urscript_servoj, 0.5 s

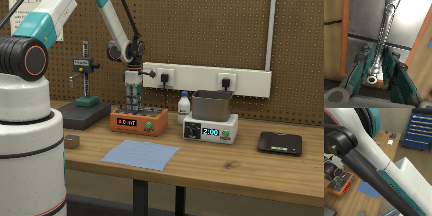R joints -35 52 142 0 90 80, 574 386 110, 0 0 -100, -71 -71 0, 26. Torso joints 130. Camera -181 -1283 617, 46 85 -27, 88 -47 2
servoj([-0.6164, 0.8989, 2.4778, 0.0035, 1.5649, 1.4015])
rq_move(200)
set_torso([0.130])

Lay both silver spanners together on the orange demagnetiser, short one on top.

servoj([-0.6163, 0.8856, 2.4663, 0.0026, 1.5671, 1.4014])
rq_move(126)
